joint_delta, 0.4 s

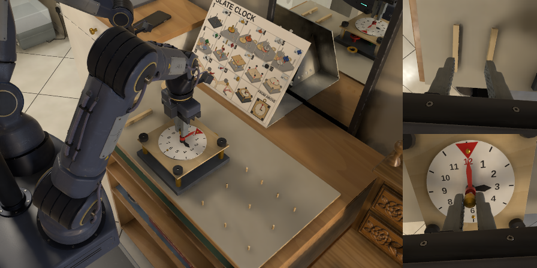R joints -20 27 -2 106 -22 55 32, 425 -118 131, 0 0 -100, 1 -100 0, 15. L joints 2 26 19 103 -32 61 33, 442 161 142, 0 -1 -100, 1 -100 1, 40. Torso joints 480. Base. Camera -46 -748 914, 46 53 -71, 76 -65 1

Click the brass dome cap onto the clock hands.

R503508497505497486501485 B500500500
